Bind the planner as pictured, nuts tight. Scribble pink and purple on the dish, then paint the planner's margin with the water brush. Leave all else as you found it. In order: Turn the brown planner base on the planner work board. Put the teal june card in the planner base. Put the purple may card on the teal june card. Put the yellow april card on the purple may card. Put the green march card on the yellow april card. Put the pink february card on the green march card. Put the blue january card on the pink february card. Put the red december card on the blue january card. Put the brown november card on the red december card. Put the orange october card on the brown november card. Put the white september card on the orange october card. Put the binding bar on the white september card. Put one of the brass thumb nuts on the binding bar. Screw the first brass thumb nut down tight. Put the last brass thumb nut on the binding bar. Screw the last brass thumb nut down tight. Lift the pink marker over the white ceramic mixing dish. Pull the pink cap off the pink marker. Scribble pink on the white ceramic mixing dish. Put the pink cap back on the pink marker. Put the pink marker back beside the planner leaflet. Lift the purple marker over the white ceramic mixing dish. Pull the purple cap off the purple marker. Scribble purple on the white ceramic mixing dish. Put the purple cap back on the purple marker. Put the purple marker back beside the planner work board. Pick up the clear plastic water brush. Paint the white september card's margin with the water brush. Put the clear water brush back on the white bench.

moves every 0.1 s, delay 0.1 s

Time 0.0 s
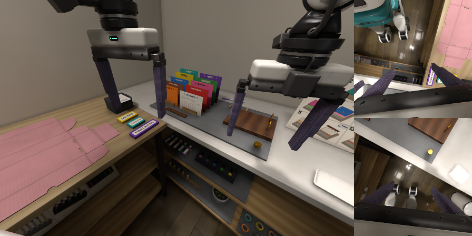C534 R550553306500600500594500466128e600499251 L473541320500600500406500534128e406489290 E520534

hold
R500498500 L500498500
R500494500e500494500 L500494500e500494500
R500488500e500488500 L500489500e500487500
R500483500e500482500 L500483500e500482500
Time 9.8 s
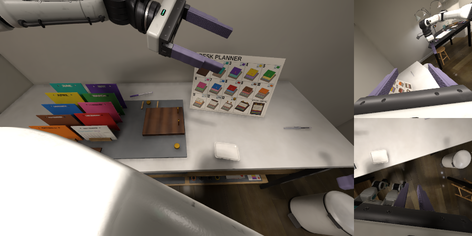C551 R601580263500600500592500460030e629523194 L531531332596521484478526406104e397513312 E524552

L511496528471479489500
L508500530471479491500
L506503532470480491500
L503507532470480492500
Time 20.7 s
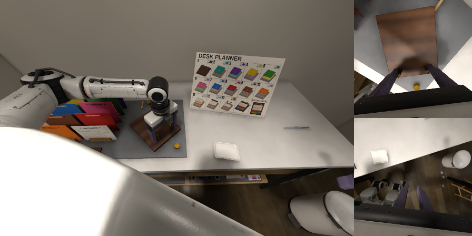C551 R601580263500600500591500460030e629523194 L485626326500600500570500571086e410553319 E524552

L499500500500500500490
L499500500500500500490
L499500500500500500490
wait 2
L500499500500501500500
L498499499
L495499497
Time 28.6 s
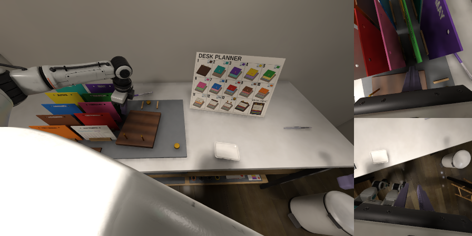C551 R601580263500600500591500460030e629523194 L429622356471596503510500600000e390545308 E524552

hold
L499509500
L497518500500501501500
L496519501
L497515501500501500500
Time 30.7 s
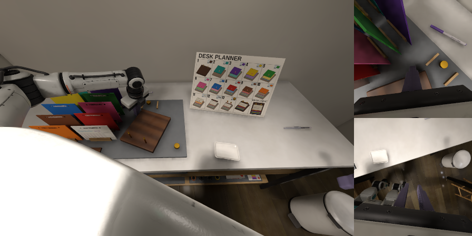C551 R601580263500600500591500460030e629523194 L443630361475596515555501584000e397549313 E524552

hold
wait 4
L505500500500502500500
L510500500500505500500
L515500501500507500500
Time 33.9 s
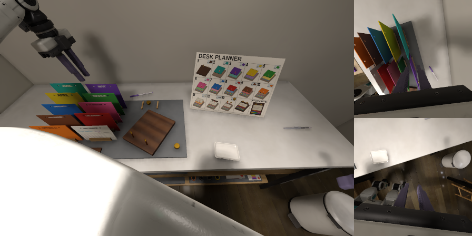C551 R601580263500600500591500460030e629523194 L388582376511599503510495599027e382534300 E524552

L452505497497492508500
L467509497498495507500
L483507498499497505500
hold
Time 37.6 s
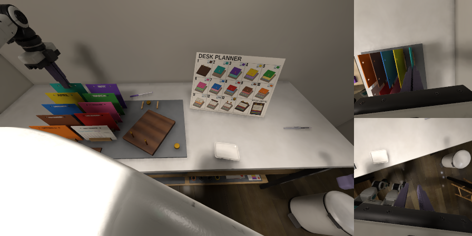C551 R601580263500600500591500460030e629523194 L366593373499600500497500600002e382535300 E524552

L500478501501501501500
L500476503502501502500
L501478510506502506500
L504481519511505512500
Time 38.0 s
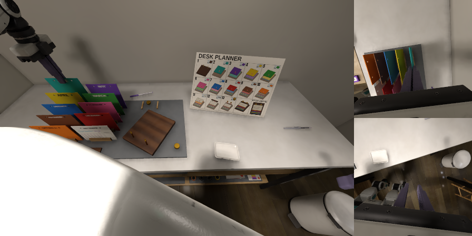C551 R601580263500600500591500460030e629523194 L366583374497600503499497600002e381533300 E524552

L508483525516508518500
L515483528519512521500
L522483525519515522500
L530483521517517522500
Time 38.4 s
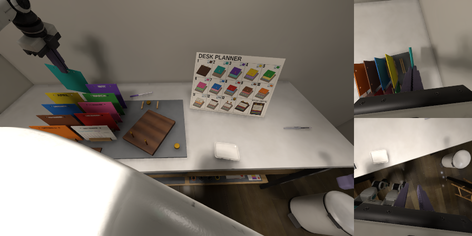C551 R601580263500600500591500460030e629523194 L370575385471591530518474595002e376533293 E524552

L537483516515520522500
L542485511514522522500
L545487506512523522500
L547489502510524523500
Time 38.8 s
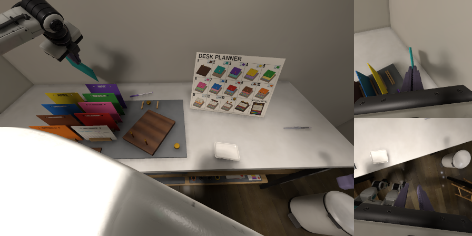C551 R601580263500600500591500460030e629523194 L385569391458570557551466579002e374533289 E524552

L548491500509525523500
L548493497508526522500
L547495495506525523500
L547497492506523526500
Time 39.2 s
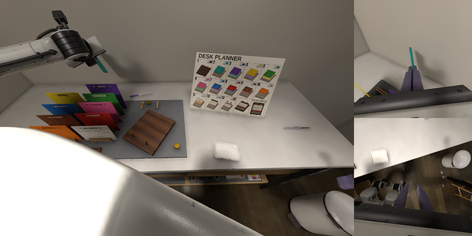C551 R601580263500600500591500460030e629523194 L408565391466543584588485544002e373534287 E524552

L546500490507520528500
L544503488507517529500
Re499500500 L542505485507515530500e509509515
L540507483507515530500e509508514
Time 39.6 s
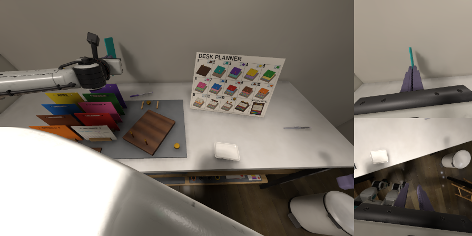C551 R601580263500600500591500460030e629523194 L429565386478522595596524517002e376538293 E524552

L538509480507515530500
L536515476507515530500
L534518473507516530500
L532520470506516530500
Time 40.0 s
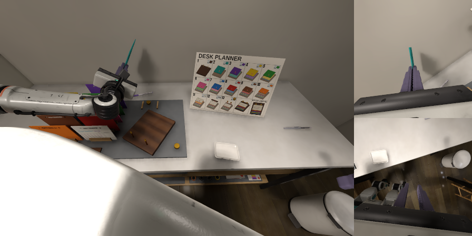C551 R601580263500600500591500460030e629522194 L444570378493506600580560502002e379541296 E524552

L529523466506517529500
L525526463506517528500
L522527459506517528500
L519529455505517527500
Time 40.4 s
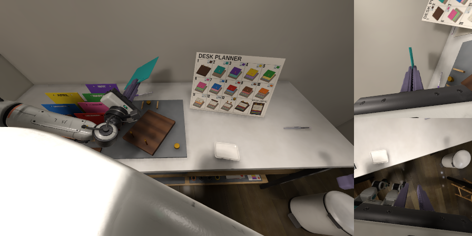C551 R601580263500600500591500460030e629522194 L458582360521499598540592493002e378545294 E524552

L516530453504518525500
L513530451503519524500
L509523461502515518500
L504511482501507508500
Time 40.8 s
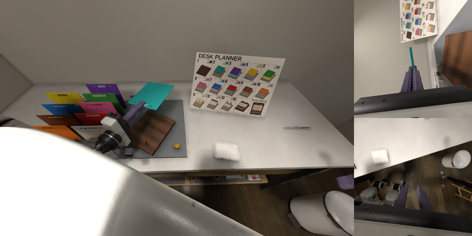C551 R601580263500600500591500460030e629523194 L464595339546506589501600493002e375544289 E524552

L500503497500502502500
L499500501
hold
B495500500
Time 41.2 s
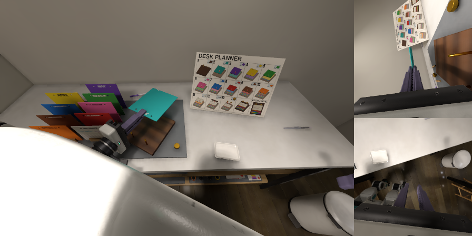C551 R601580263500600500591500460030e629522194 L465596336549507587496600494002e375544289 E524552

B483500500
B469500500
B460500500
B461500500
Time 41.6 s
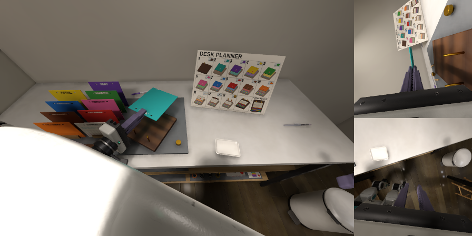C551 R601580263500600500591500460030e629522194 L465596336549508587496600493002e374543288 E524552

B472500500
hold
hold
L501504502 B500500500
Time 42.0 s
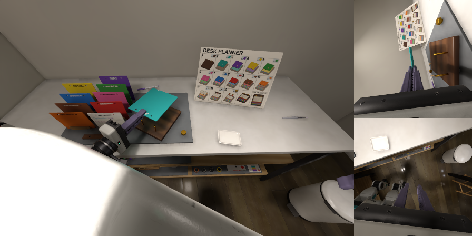C551 R601580263500600500591500460030e629523195 L465596337549507587497600494002e375544289 E524551

L501519502
L501534502
L502539504500499500500
L502534503
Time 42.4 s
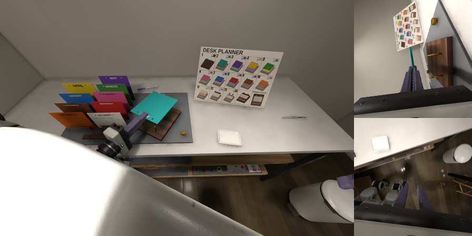C551 R601580263500600500591500460030e629523194 L465606338549507587497600494002e380553294 E524552

L500519500
L500506499
L500501500
hold
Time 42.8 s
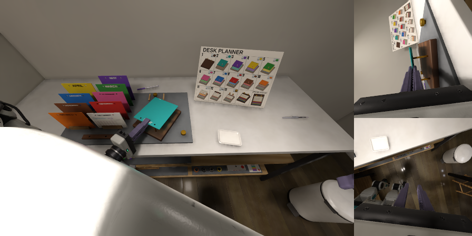C551 R601580263500600500591500460030e629523194 L466613338548507588497600494002e382556295 E524552

hold
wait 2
L498500499
L497500498
hold
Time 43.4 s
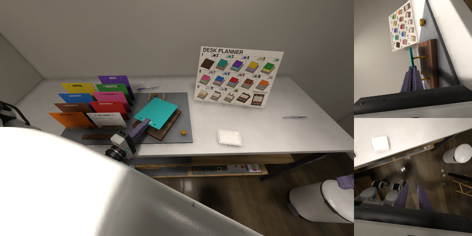C551 R601580263500600500591500460030e629522194 L465613338548507588497600493002e382556295 E524552

hold
L500502500
L500504500
L500504500
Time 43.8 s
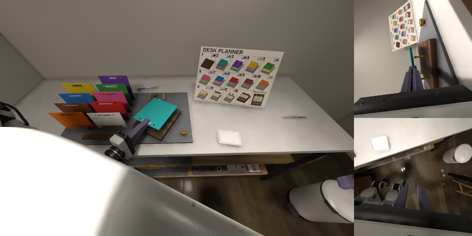C551 R601580263500600500591500460030e629522194 L465614337548507588497600494002e382556295 E524552

L500504500
L500505500
hold
hold
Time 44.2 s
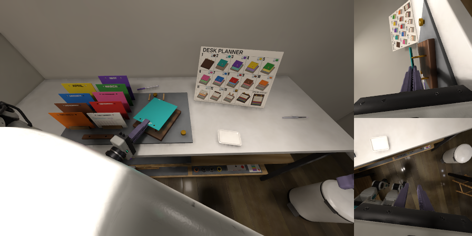C551 R601580263500600500591500460030e629523195 L465614338548506588497600495002e383557296 E524552

L500501499
L499497499
L499495498500500500500
hold
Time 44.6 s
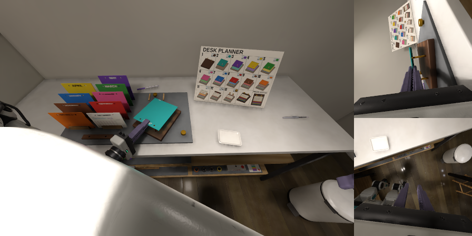C551 R601580263500600500591500460030e629522194 L465614337548508587496600493002e382556295 E524552

L500501499
L500503500
L500504500
L500505500
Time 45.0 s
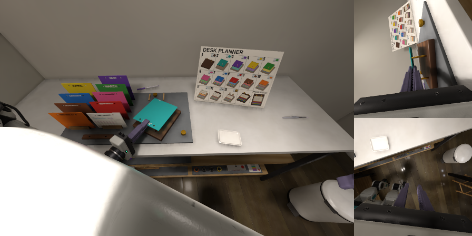C551 R601580263500600500591500460030e629522194 L465614337548507587497600494002e382557295 E524552

hold
hold
L500502500
L500499500
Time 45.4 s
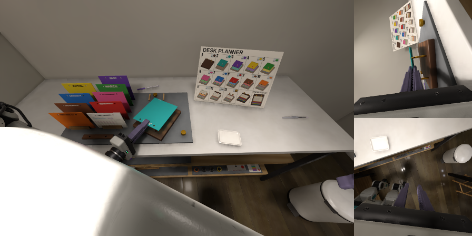C551 R601580263500600500591500460030e629523195 L465614337548505588497600495002e382557295 E524552

L500498501
L500498503
L500501502
L500503501
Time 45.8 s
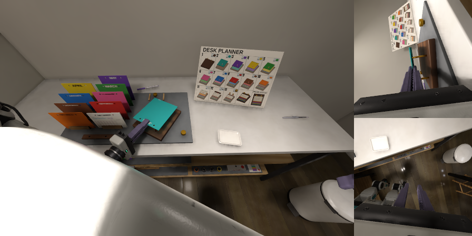C551 R601580263500600500591500460030e629522194 L465614338548507587496600493002e382556295 E524552

L500503500
L500503500
L500502500
L500501500
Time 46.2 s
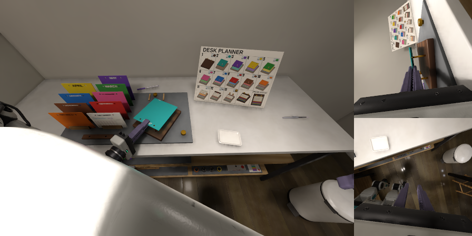C551 R601580263500600500591500460030e629522194 L465615338548507587496600494002e382557295 E524552

hold
hold
L500506500
L500510500
L500507500
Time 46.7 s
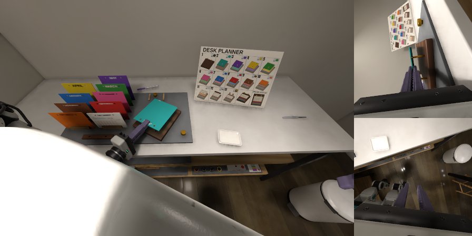C551 R601580263500600500591500460030e629522194 L465617338548507587496600494002e383559296 E524552

hold
hold
L500501500
L500498500
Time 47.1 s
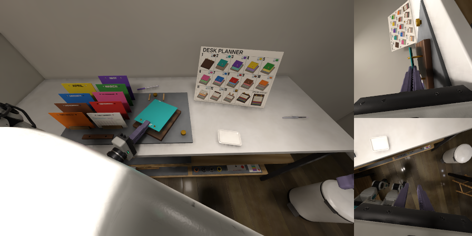C551 R601580263500600500591500460030e629523194 L465617338548507587497600494002e383559296 E524552

hold
hold
L500500500
L500502501
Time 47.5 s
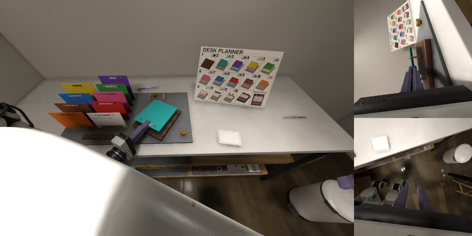C551 R601580263500600500591500460030e629523194 L465617338548507587496600494002e383558295 E524552

L500504500e503501504
L499504500
hold
hold
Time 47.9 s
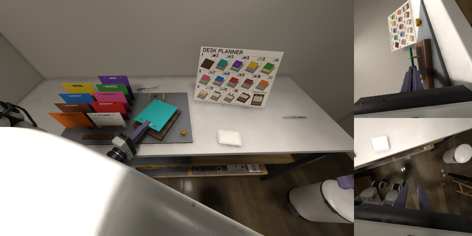C551 R601580263500600500591500460030e629523195 L465617338548506587497600495002e384559296 E524552

L499501500
L499498500
L499498499
hold
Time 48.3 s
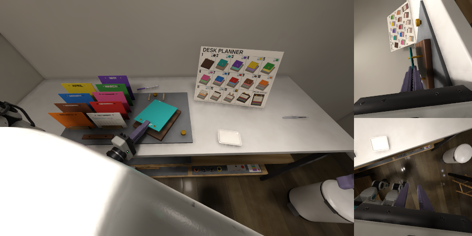C551 R601580263500600500591500460030e629523194 L465617338548508587496600493002e383558296 E524552

L499501500
L499502500
L499504500
L499504500
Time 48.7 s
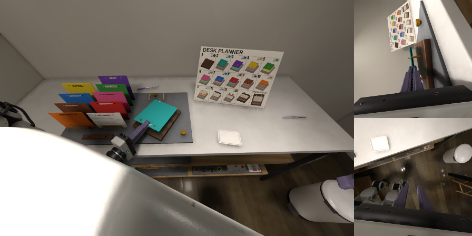C551 R601580263500600500591500460030e629523194 L465617338548507587497600494002e383558296 E524552

hold
hold
L499501500
L499499500
L500498500
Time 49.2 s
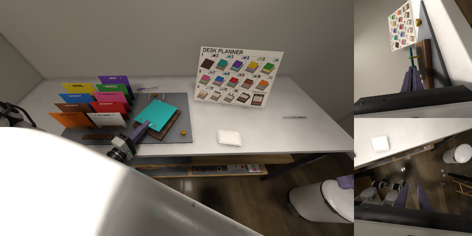C551 R601580263500600500591500460030e629523194 L465617338548507587497600494002e383558296 E524552

hold
L501500500
L501502500
L500504500
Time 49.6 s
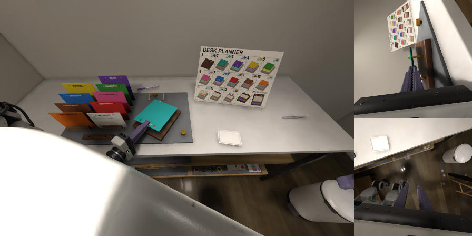C551 R601580263500600500591500460030e629523194 L465617338548507587496600494002e383558296 E524552

L500503500
L500502500
hold
hold
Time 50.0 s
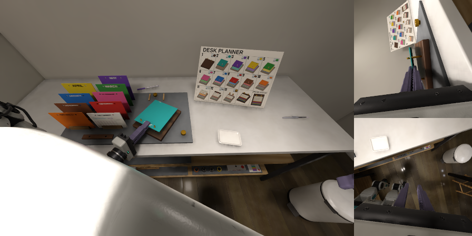C551 R601580263500600500591500460030e629522194 L465618338548507587496600494002e384559296 E524552

hold
hold
L500501500500500500511
hold
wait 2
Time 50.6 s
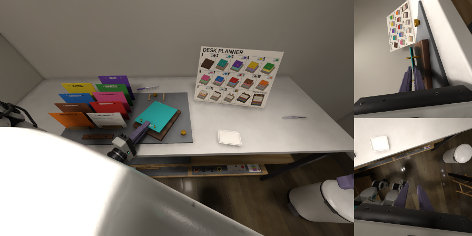C551 R601580263500600500591500460030e629522194 L465619338548507587496600494013e384559296 E524552

L499500497
L493499487
L486495478499500499500
L484483482497498496500
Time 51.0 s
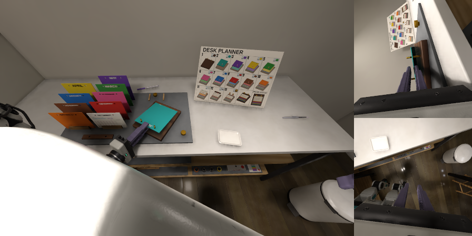C551 R601580263500600500591500460030e629522194 L463618334548508587496600493013e383559295 E524552

L483472494494494491514
L483465515493488483500
L482463532494483477500
L483465542496480473500
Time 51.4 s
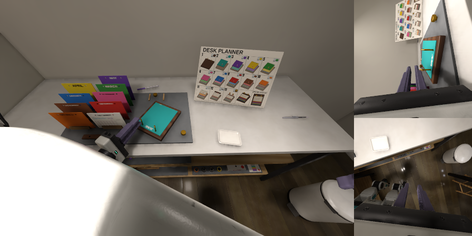C551 R601580263500600500591500460030e629523194 L455605336537507592517597485013e377551291 E524552

L484469545498479470500
L485474544498480469500
L487476543497482468500
L488478541496483467500e509498514
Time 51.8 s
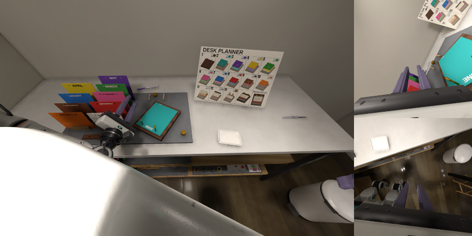C551 R601580263500600500591500460030e629522194 L447591357507501600567574494027e379550294 E524552

L488481538494484467500
L489483535492485467500
L489485532491486467500
L489487530491486468500
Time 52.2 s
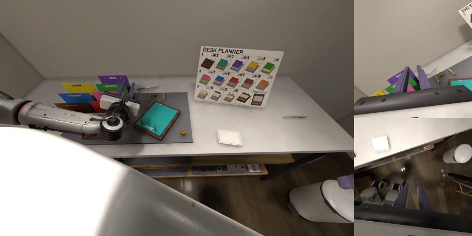C551 R601580263500600500591500460030e629522194 L442583373487515598595531508027e381546298 E524552

L488489528490485469500
L487490525489483470500
L485492522488481472500
L484495520487480473500
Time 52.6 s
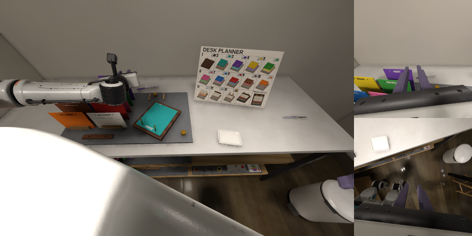C551 R601580263500600500591500460030e629522194 L437578384476535590596493528027e382543300 E524552

L483497519485479474500
L483500517483480475500
L482502514482480475500
L482504512481479475500
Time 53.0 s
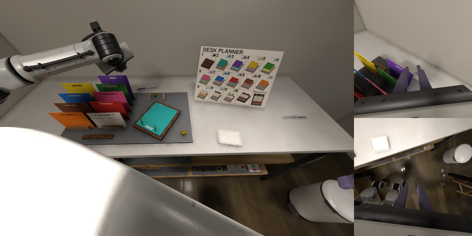C551 R601580263500600500591500460030e629522194 L428577393471570566569468565027e387541306 E524552

L482506510480479477500e514494514
L482508507480479479500
L482508504480479480500
L483511499480479482500
